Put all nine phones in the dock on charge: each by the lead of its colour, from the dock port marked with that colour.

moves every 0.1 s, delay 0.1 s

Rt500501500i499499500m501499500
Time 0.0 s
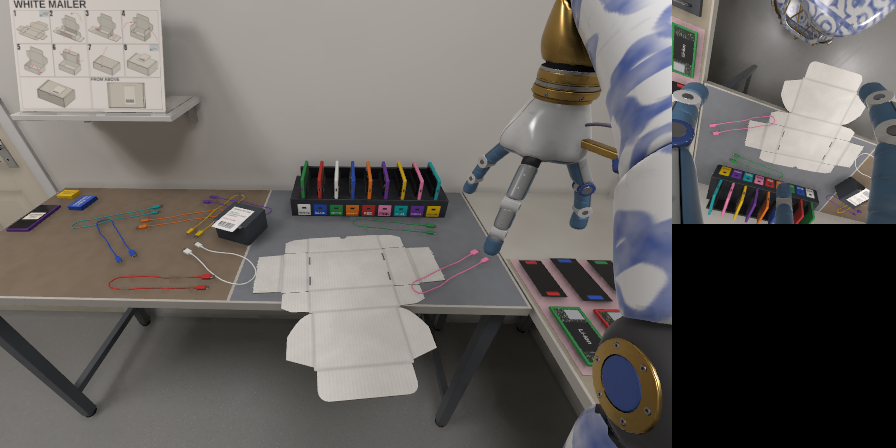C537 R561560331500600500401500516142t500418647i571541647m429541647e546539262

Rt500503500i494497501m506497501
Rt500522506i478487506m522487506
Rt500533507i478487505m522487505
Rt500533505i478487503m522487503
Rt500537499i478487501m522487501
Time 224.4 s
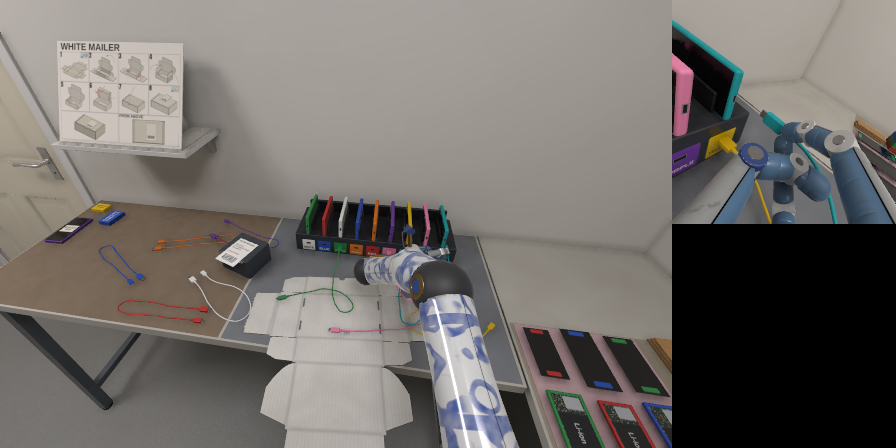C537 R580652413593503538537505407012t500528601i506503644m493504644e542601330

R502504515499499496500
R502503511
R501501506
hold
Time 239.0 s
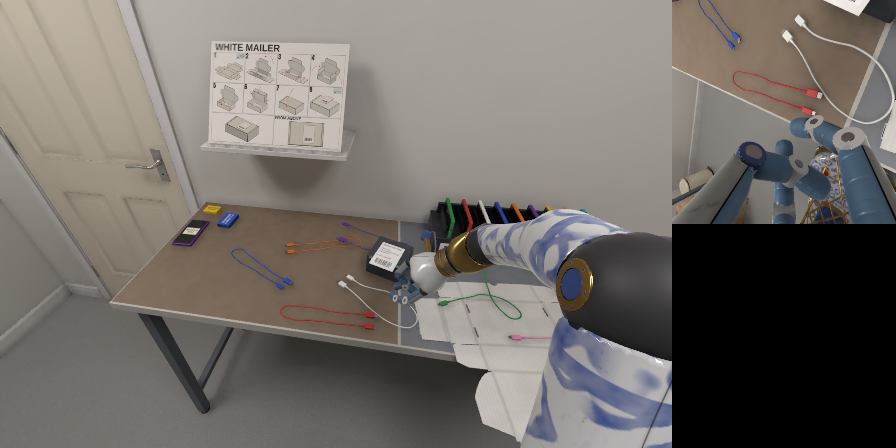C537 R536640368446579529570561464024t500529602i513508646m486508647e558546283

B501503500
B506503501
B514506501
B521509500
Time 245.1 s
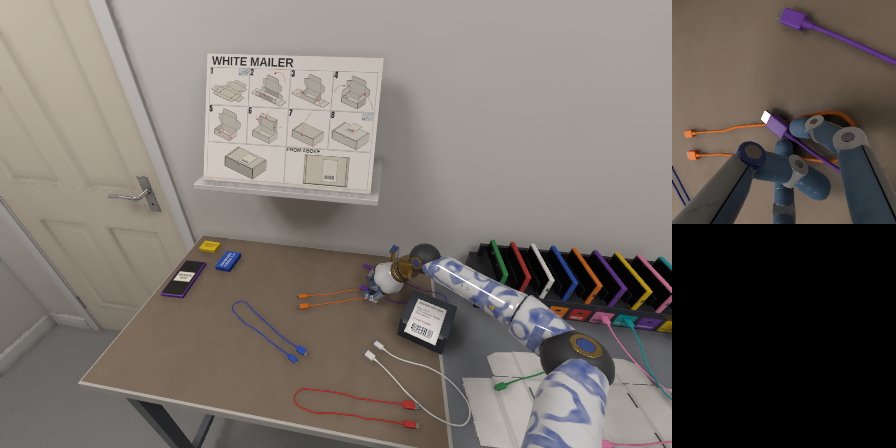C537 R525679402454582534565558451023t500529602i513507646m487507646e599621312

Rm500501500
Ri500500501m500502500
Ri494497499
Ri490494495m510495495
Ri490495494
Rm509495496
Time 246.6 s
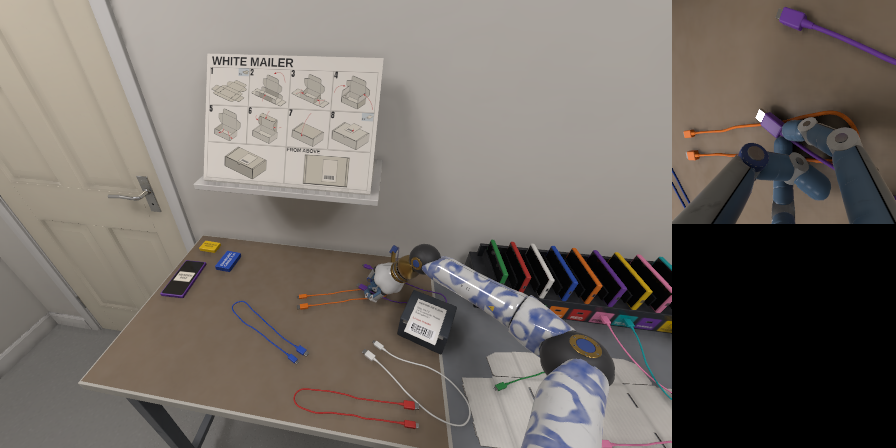C537 R525679402454582535565558451015t500529602i508502644m491504645e599621312

R500494500
R500490499
R500487499
R500488500
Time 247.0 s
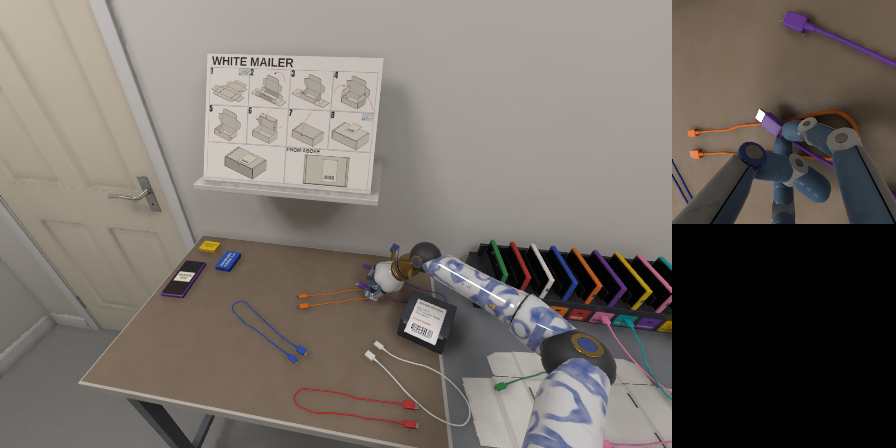C537 R525676401454582535565558451015t500528600i508502644m491504645e599619312

R500492500t500500501
R500496500
hold
hold
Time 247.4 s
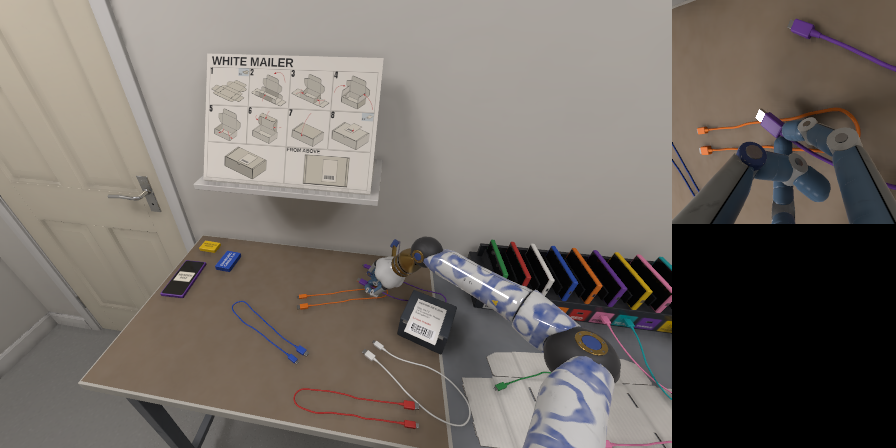C537 R525673402454582535565558451015t500528601i508502644m491504645e599618312

hold
Rt500500497i506503499m494503499
Rt500500498
Ri506503499m494503499
Rt500500501i505504502m496503502
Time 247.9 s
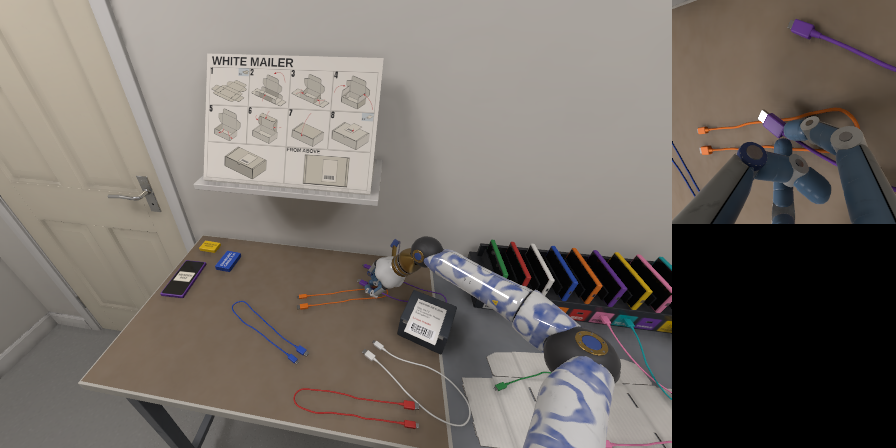C537 R525673402454582535565558451022t500528599i513505642m486507643e599618312

Ri502503503m500501502
Rt500500502i499501503m502500502
Rt500500502i498500502m502499501
hold
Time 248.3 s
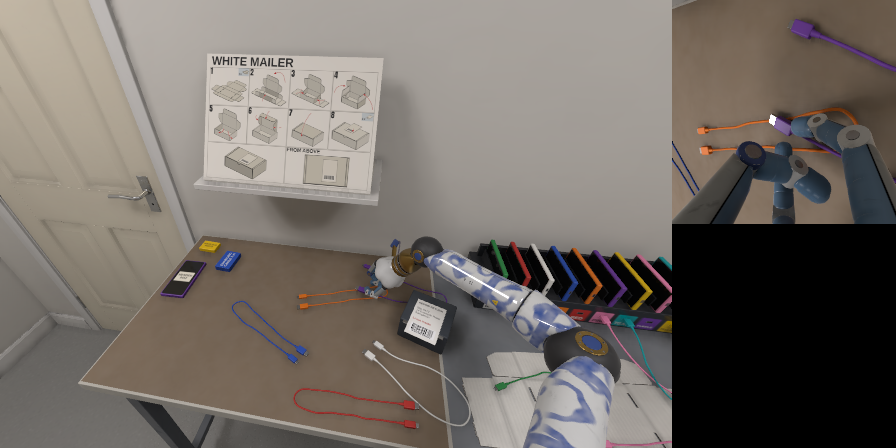C537 R525673402454582535565558451024t500528601i514508645m486508646e599618312

Ri499500501m501500501
hold
hold
R502495499
R506491496501499501500
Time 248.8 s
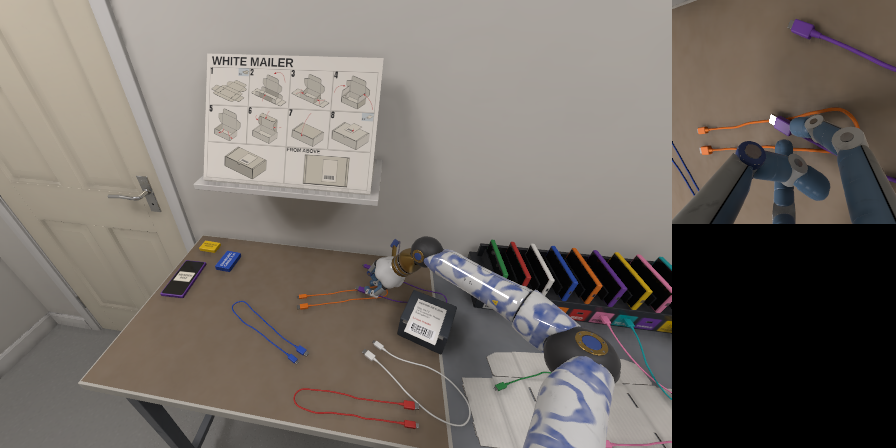C537 R526672401454582535565558451023t500528602i513507647m487508647e599617312

R513488491502496502500
R519489488502495503500
R517494489501495503500e514510486
R511500493501496502500e509512491
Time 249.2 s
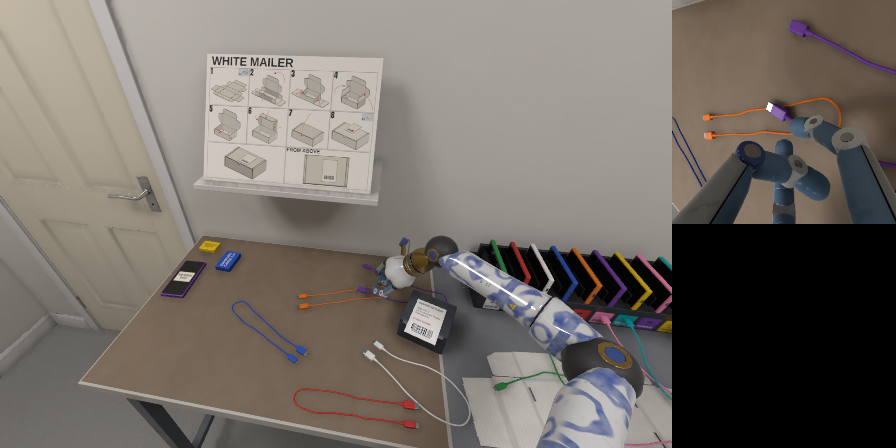C537 R532667397449579534566561456023t500528602i513507647m487508647e605618306

R505502496
hold
hold
hold
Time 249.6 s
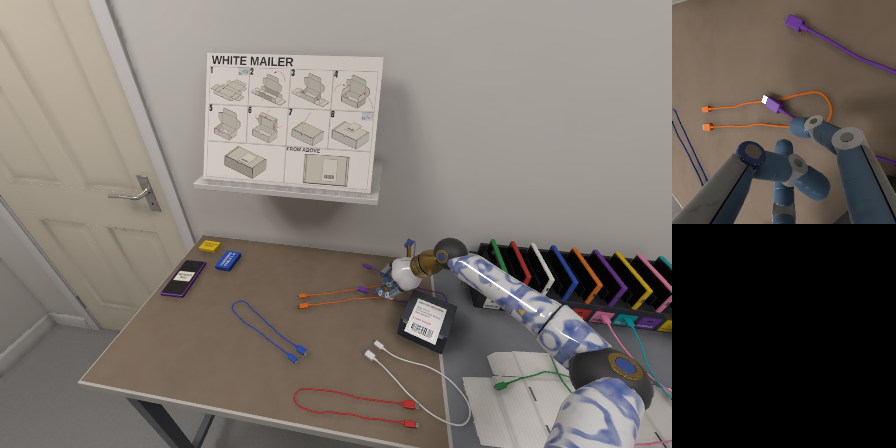C537 R533668396448579533566562458023t500528602i513507647m487508647e607620305

R494505504499499499500
R487510507498497498500
R483515510498496497500
R484517509499496497500
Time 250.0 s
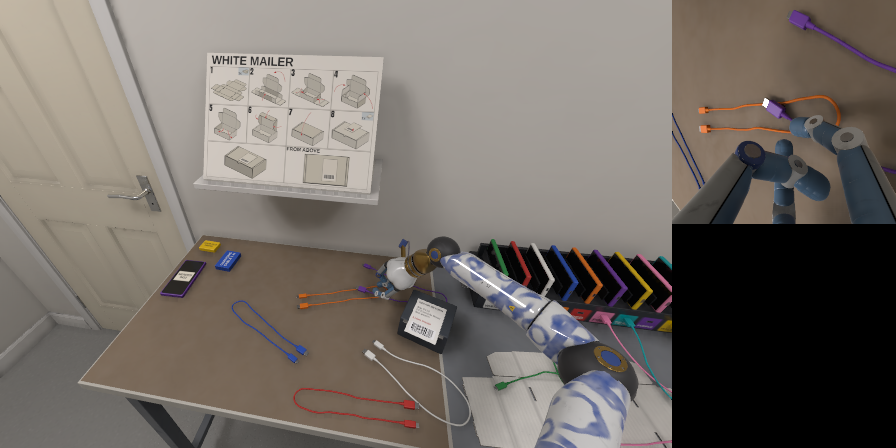C537 R529672399449581530569559459023t500528602i513507647m487508647e602621310

R490516506
R495512503500499499500
R495506502
R493504503
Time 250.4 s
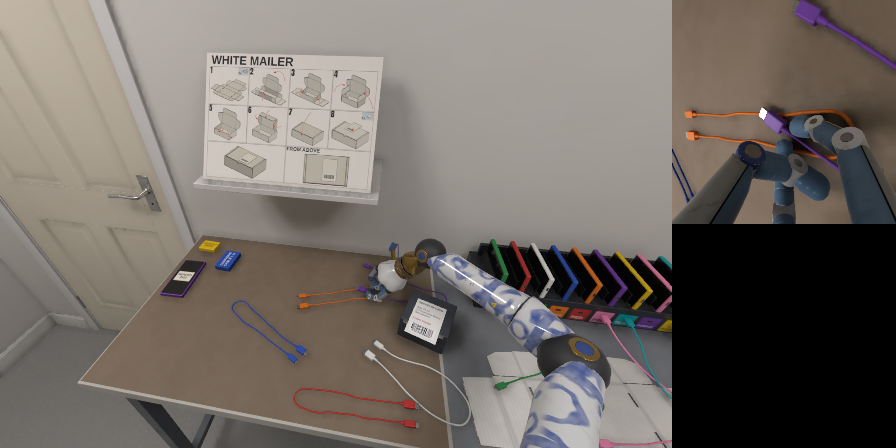C537 R525677401449582528571558460023t500528602i513507647m487508647e598623313

R495503502
R498503501
R500502500
Ri501501500m499501500
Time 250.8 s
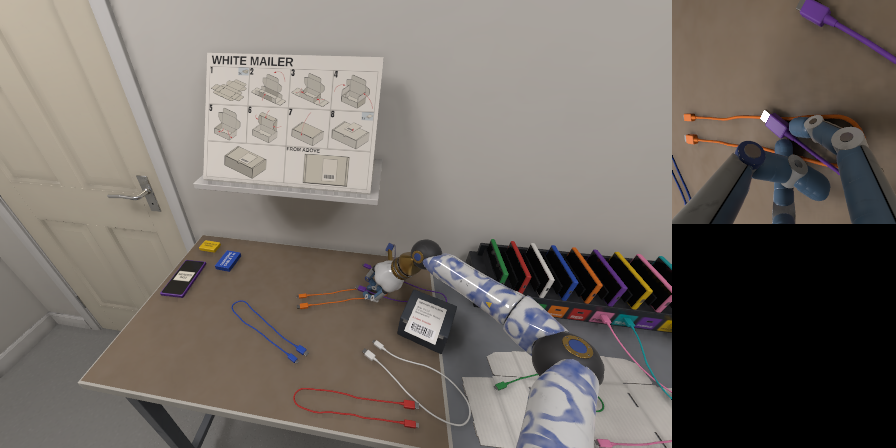C537 R524678401449582528571558460022t500528602i513507646m487507646e597624314

Ri501502501m499502501
Ri501504501m498503501
Rt500500499i492498499m507498499
Ri489496495m510495496
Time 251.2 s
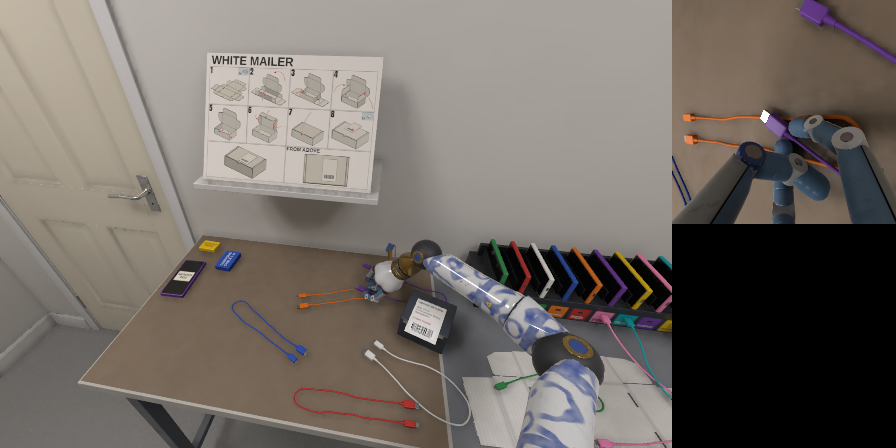C537 R524678401449582528571558460021t500528602i512507646m488507646e597624314

hold
Rm507497496
Rt500500501i494499497m507500497
Ri494500497
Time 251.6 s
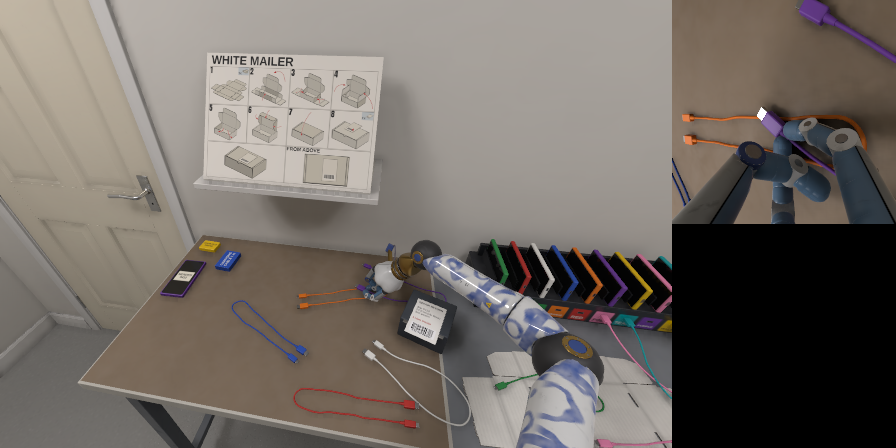C537 R524679401449582528571558460015t500528602i508504645m491504645e597624314

Rt500499497m506500497
hold
hold
hold
hold
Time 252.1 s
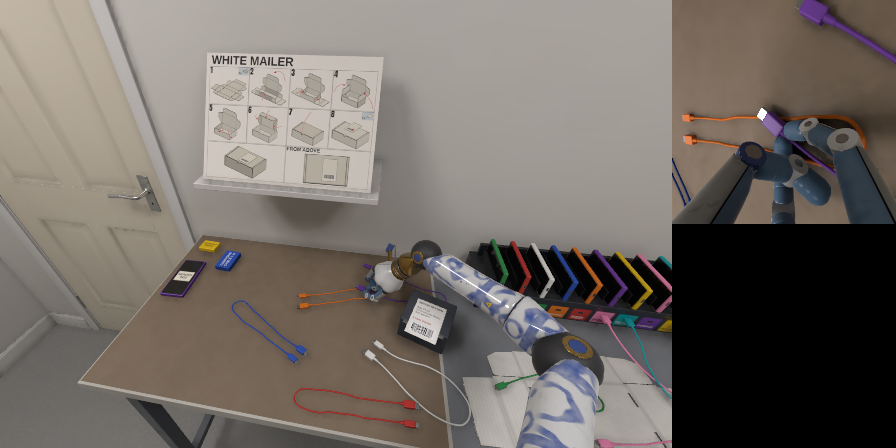C537 R524679401449582528571558460015t500527598i508504644m491504645e597624314

hold
R500496500
R500492500
R500490500
R500491500
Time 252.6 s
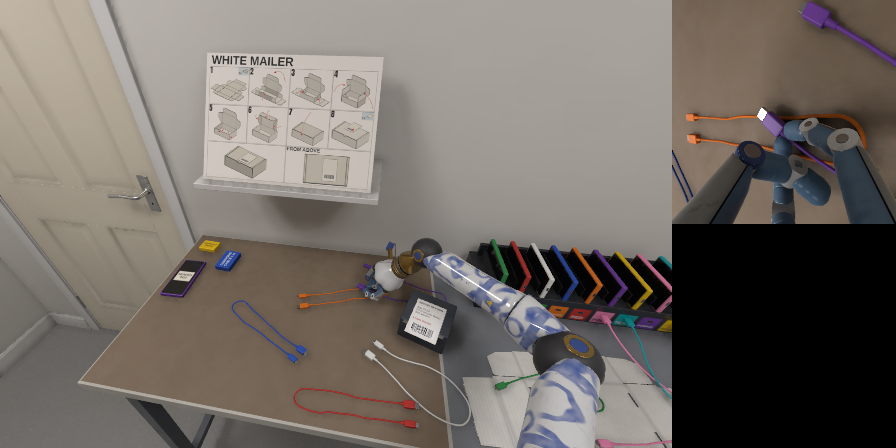C537 R524676401450582528571558460015t500527598i508504644m491504645e597622314

R500494500
hold
hold
hold
Ri505503499m495503499
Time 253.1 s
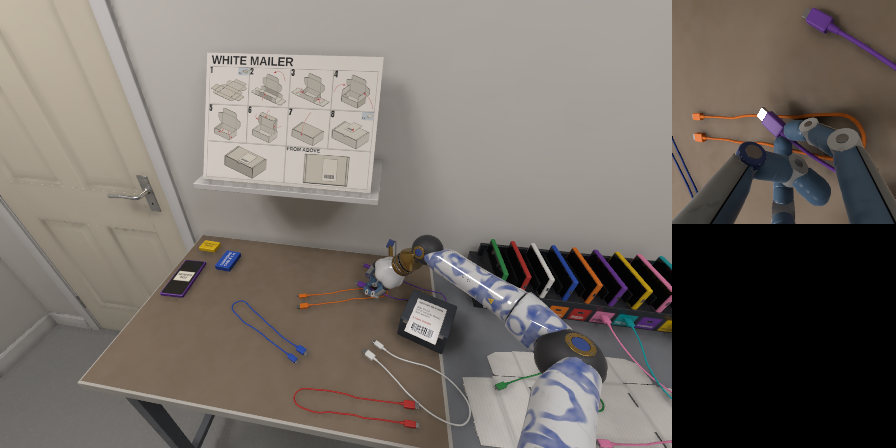C537 R524675401449582528571558460015t500527598i508504644m491504645e597622314

Rt500500501
Rt500501501i505503499m495503499
Rt500501502i506503501m496503501
Rt500501502i502502502m499501502
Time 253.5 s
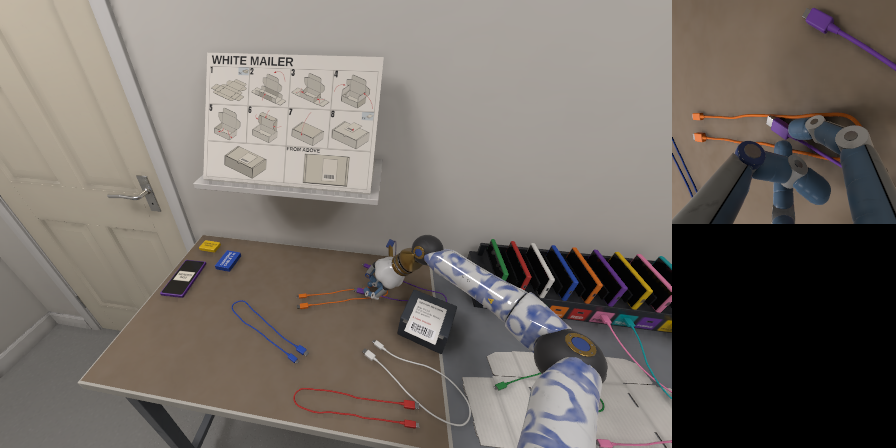C537 R524675401449582528571558460023t500528600i514507643m486507644e597622314

Ri499500502m501500502
Rt500499498
Rt500499498i499499501m501500501
Rt500499498
Ri500500501
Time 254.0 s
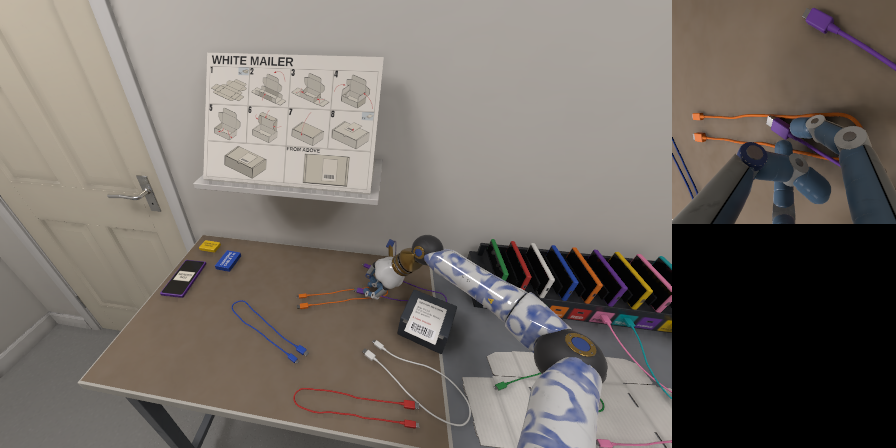C537 R524675401449582528571558460023t500527598i514508646m486508646e597622314

hold
hold
R501494499t500501501
R504489497500499500500t500501502
R513484494501497502500t500501502
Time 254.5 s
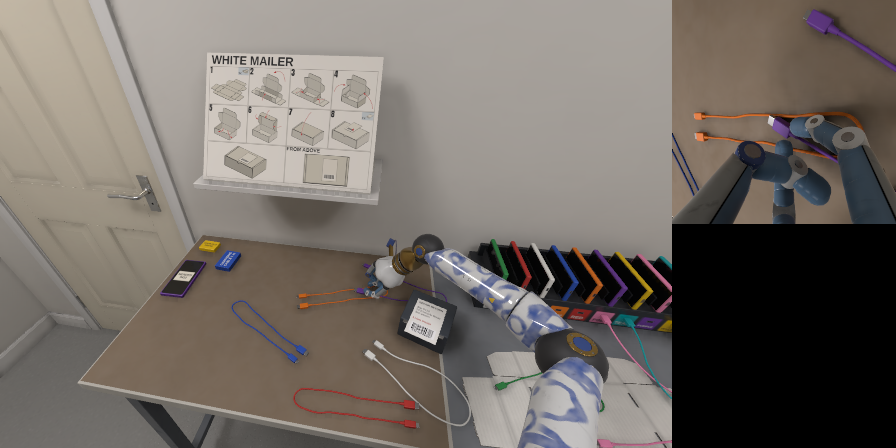C537 R525673401449582528572558461023t500528599i514508647m486508646e598620313

R520484491502495503500t500501502
R520490491501495503500t500500502
R514498493501496503500
Rt500500501
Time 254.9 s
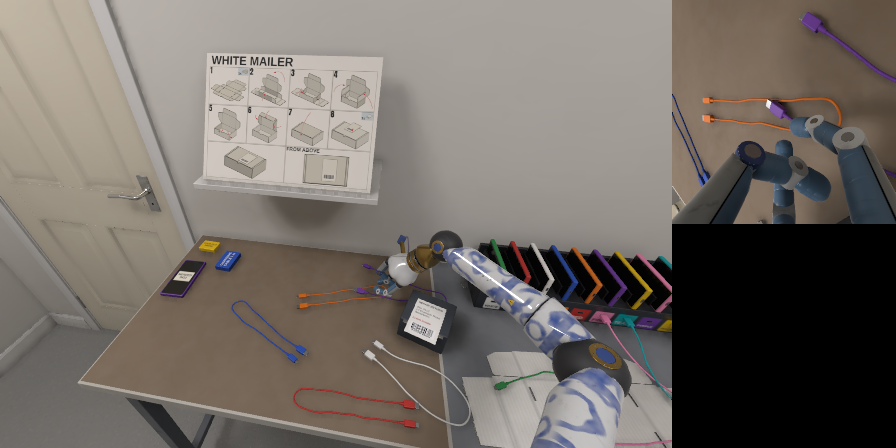C537 R533668397444578526571562467024t500528602i514508647m486508646e604622308

R502500499500499500500
R500500500
hold
R499501500
R493504502499497498500
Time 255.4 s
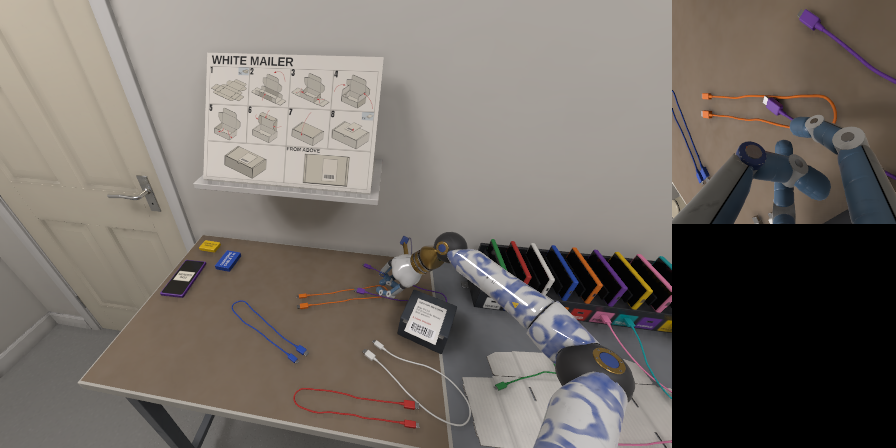C537 R533669397444579526572562467024t500529602i514508647m486508646e604622308

R486509505498494497500
R482514507498493496500
R483517506499493496500
R489516504499496497500
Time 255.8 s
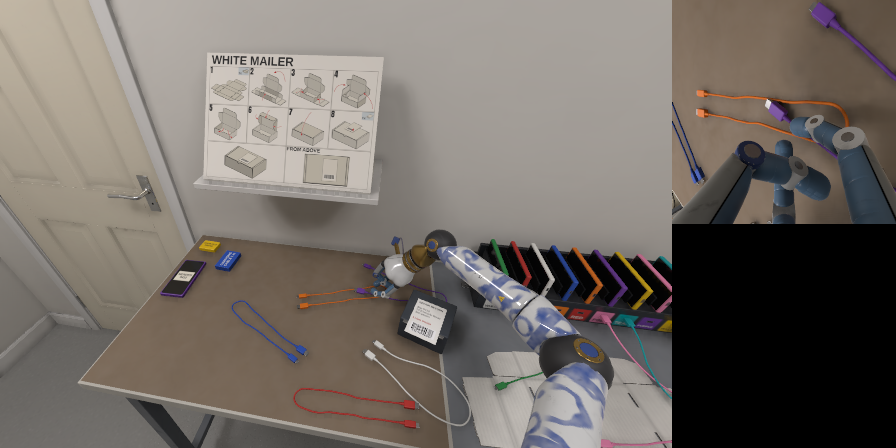C537 R527673399446582519577558472024t500529602i514508647m486508646e596623315

R494512502
R495507502
R494504502
R496503501
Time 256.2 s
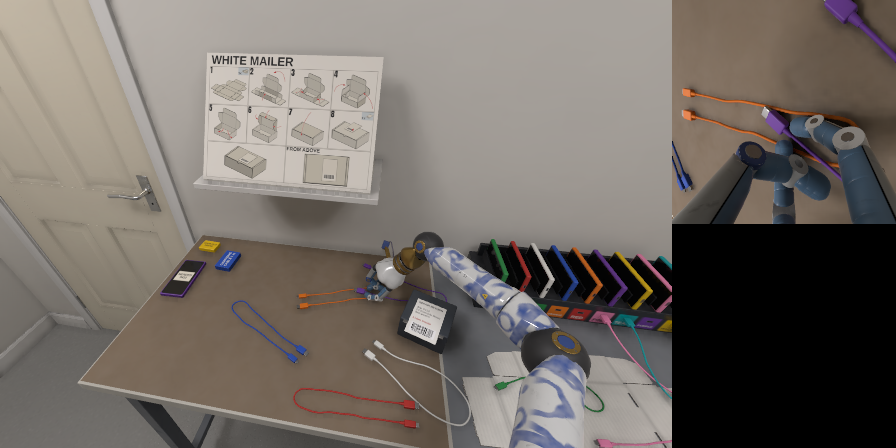C537 R523678400447583517578556473024t500529602i514508647m486508646e593625317

R498502500
R500502500
Ri500502501m500501501
Ri500503501m500501502
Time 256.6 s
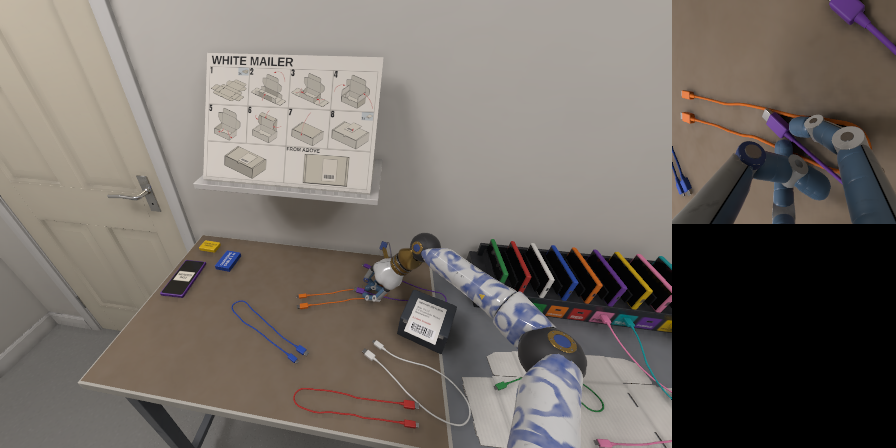C537 R523679400447583517578556473023t500528602i513506646m487507646e593625317

Ri500504501m501502502
Ri500505502m500503502
Ri501506502m499505502
R500503500
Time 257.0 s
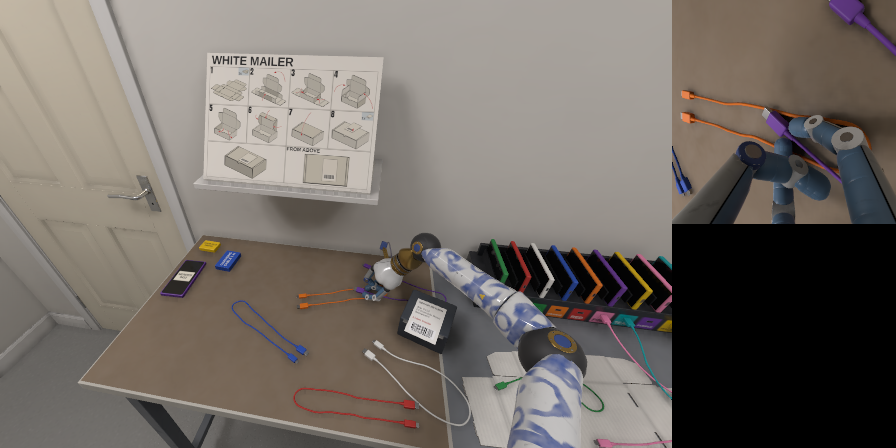C537 R523678400447583517578556474022t500528602i513507647m488506647e593625317

hold
hold
Rt500499498i489494494m511494494
Rt500500499
Ri491495495m509495495
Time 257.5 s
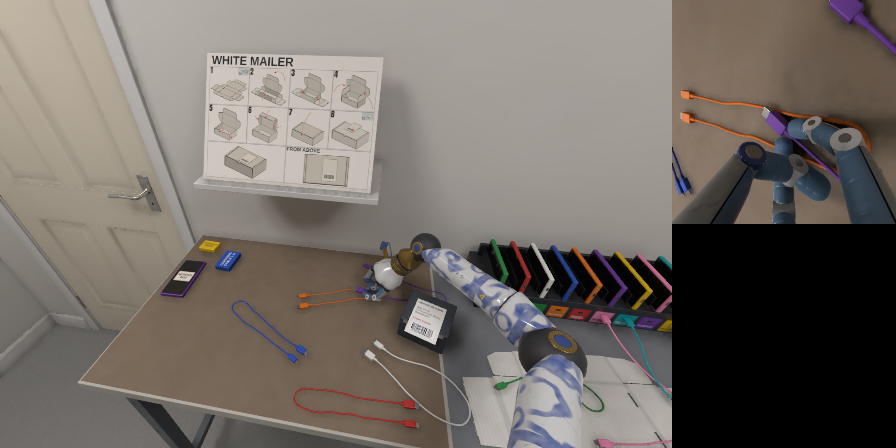C537 R523679400447583517578556473015t500528601i509503644m492503645e593625317

Rt500500501i494498497m507499497
Ri493499497
Rt500499498m508499497
hold
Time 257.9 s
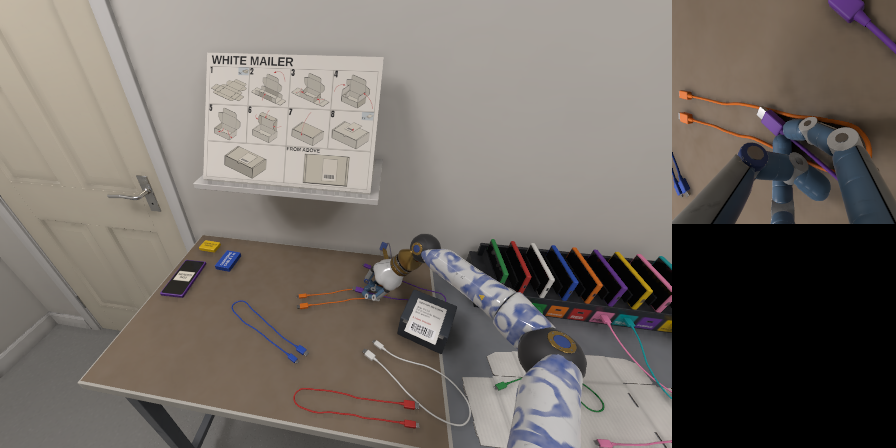C537 R523679400447583517578556473014t500528601i509503645m492502645e593625317

hold
hold
R500497500i492498496
R499493500i491497495
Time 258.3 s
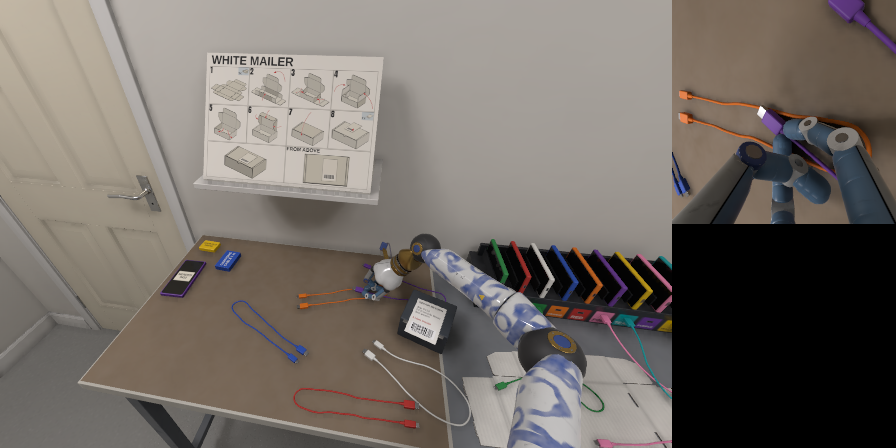C537 R523679400447583517578556473014t500527600i509503645m492502645e593625317

R499489500t500500501i491496495
R500488500
R500489500t500501502i490496495e500498500
R500492500
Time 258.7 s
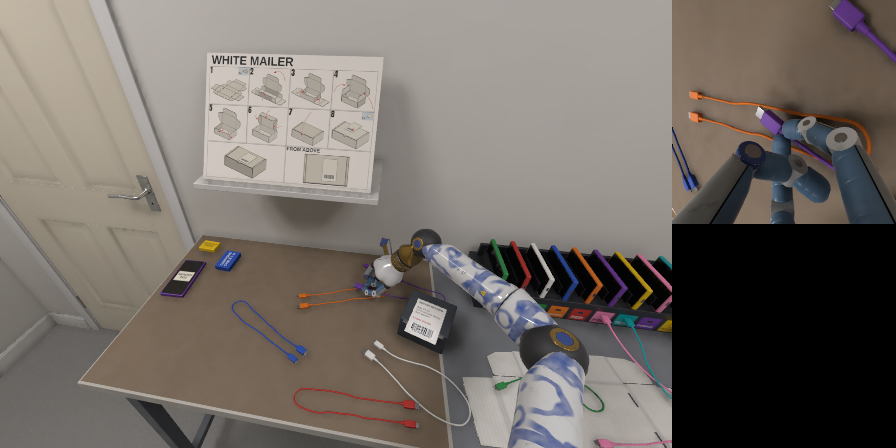C537 R523674400447583517578556473013t500528601i509502644m492502645e593622317

R500495500
hold
Rt500499498m507499497
Rm508498496
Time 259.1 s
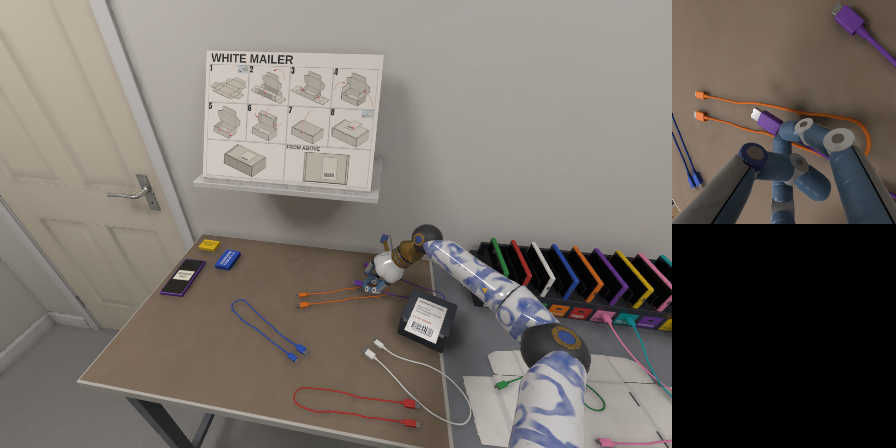C537 R523672400447583517578556473011t500528601i506500644m494502644e593622317

Rm508497496
Rm507497496
Rt500500501
R500498500i491499495m506499496
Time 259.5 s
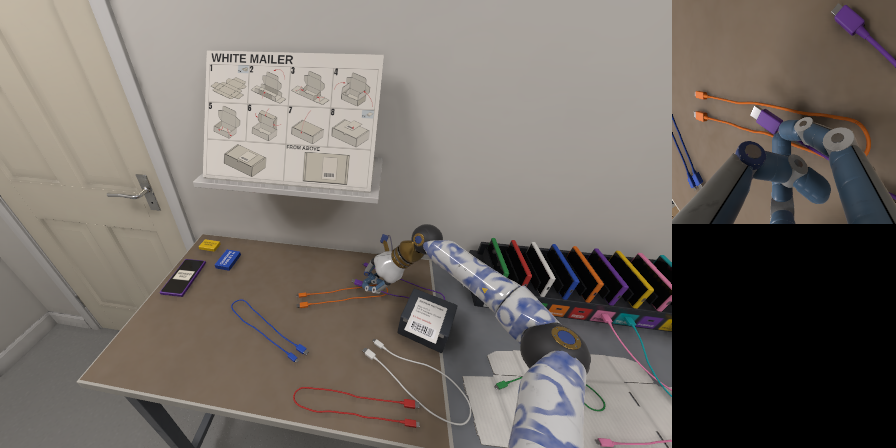C537 R523672400447583517578556473010t500527600i507500644m495500644e593622317

R500496500
R500491500
R500485499
R499480494501501500500
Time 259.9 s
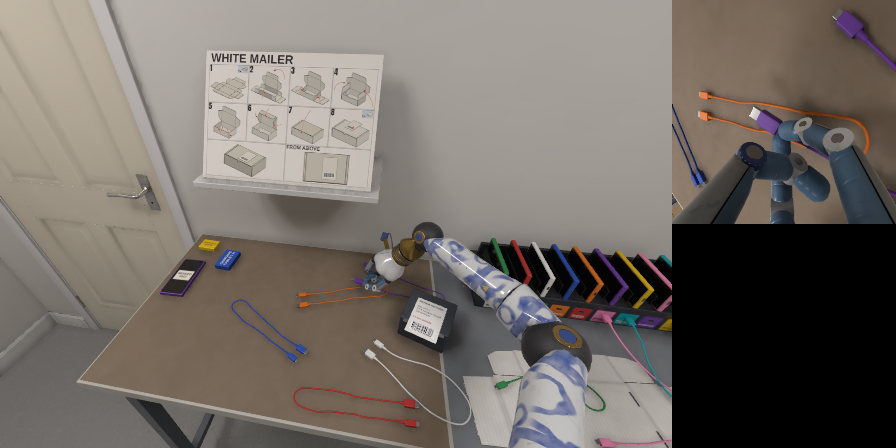C537 R523668400447583517579556473010t500527601i506500643m494500643e593620317

R498476486501502501500
R496476475502505501500
R495477466502507501500
R496476464503509502500e527483472
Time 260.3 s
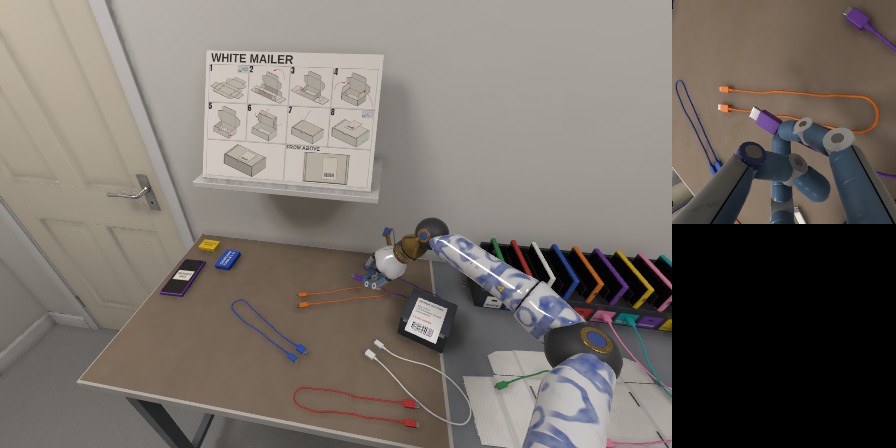C537 R522658391448582524576557470010t500528601i506499643m494500643e601612310

R499472469504511503500
R505464480504513503500
R511456490504515503500
R514450499505515504500
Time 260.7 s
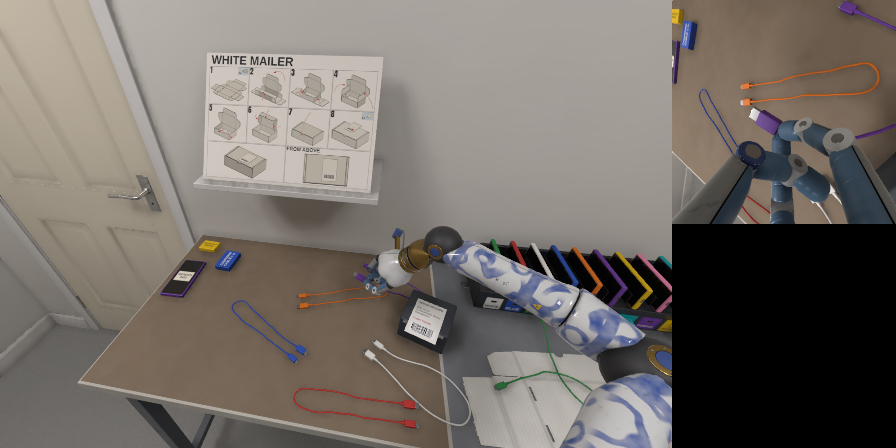C537 R525641382452577542565563458010t500527601i506499643m494500643e609602298

R516447503506516504500e505471478
R517447504506516503500e502471479
R516447504506516503500e499470480
R516447504506516503500
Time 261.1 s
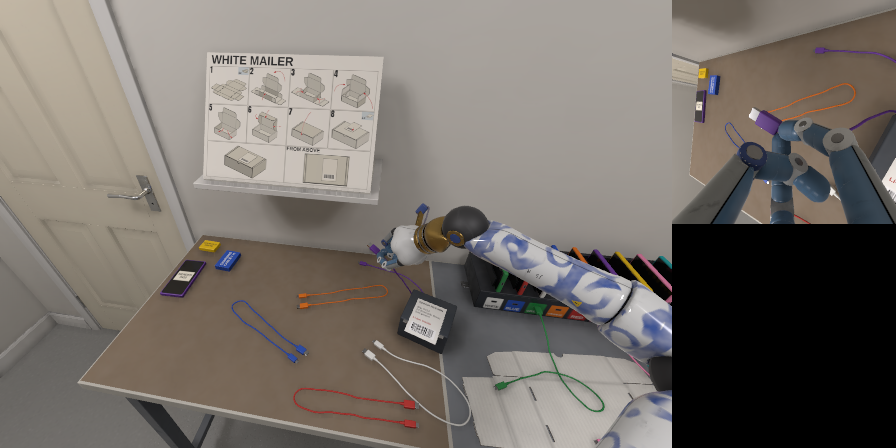C537 R531621384459571557553570451010t500528601i506499643m494500643e610589289

R516446504506517504500
R516447504506517504500
R516447505506516503500
R516447505506516503500
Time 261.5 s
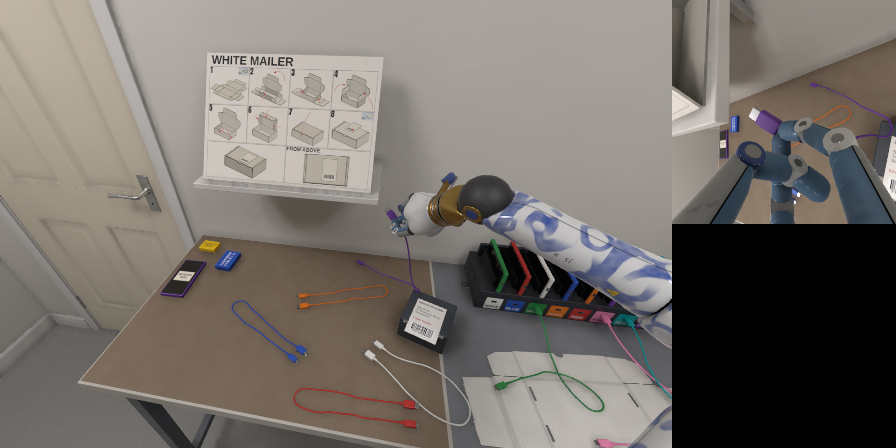C537 R538598387471564571536576446010t500528601i506499643m494500643e607575280

R516446505506517503500e485474487
R516446504506517503500
R516448505506517503500
R517448502506517503500
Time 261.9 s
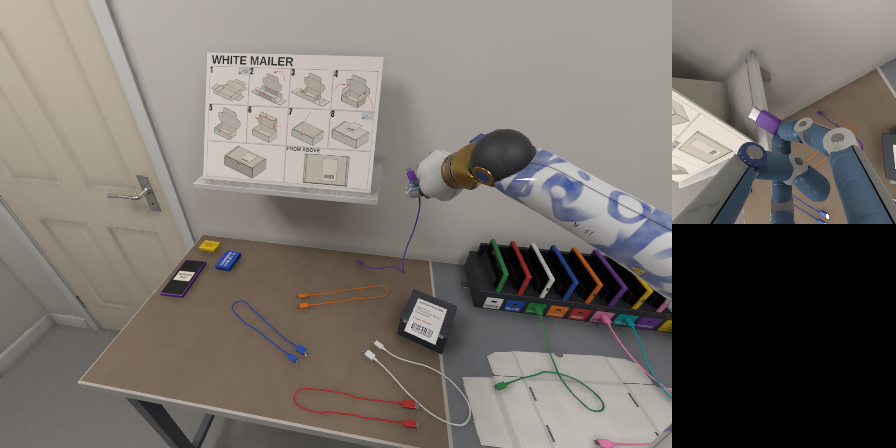C537 R546575389487557582519582446010t500527601i506499643m494500643e599564275

R517449498506516503500
R517453489506515502500
R517456480506515502500
R517459471505515502500
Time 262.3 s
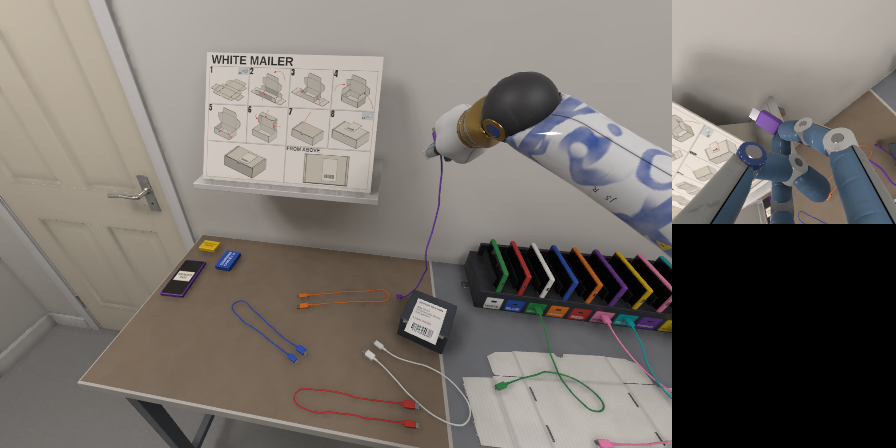C537 R554554385505549587503587451010t500528601i506500643m494500643e592555268

R518462467505514502500
R517466467505512502500
R516470470504511502500
R512478478502508501500
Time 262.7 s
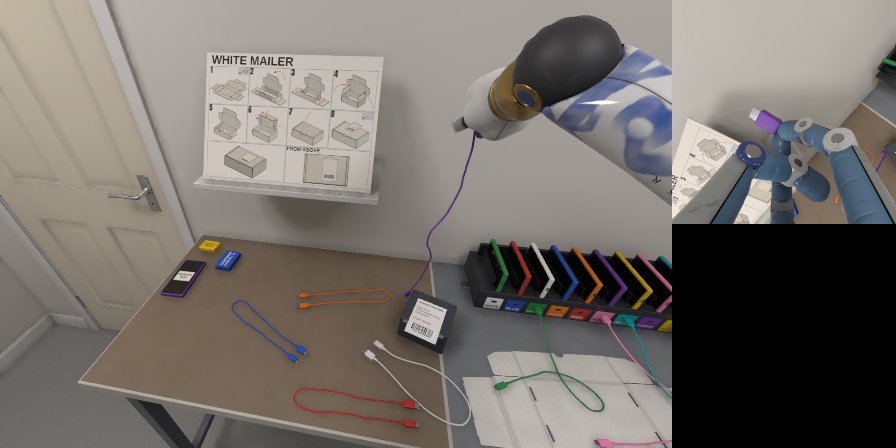C537 R562539371519544588491590457010t500527601i506500643m494500643e589551257

R507486487501505500500
R504493494501503500500
hold
hold
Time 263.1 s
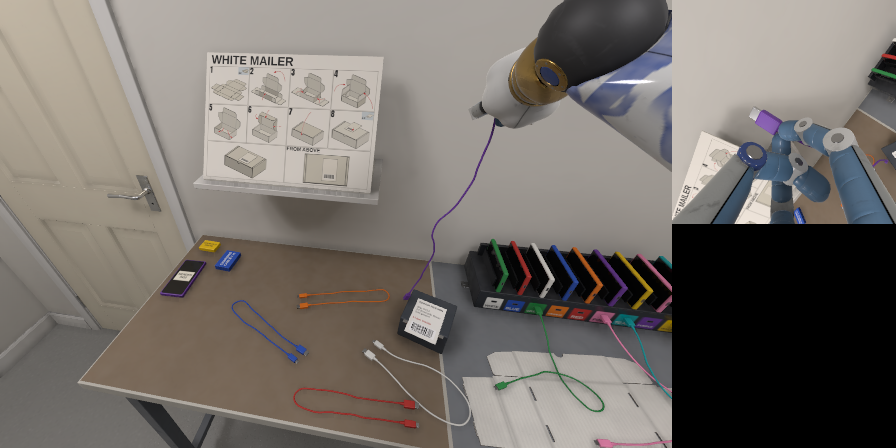C537 R564535367523542588489591459010t500528601i506500643m494500643e588550255

hold
hold
hold
hold
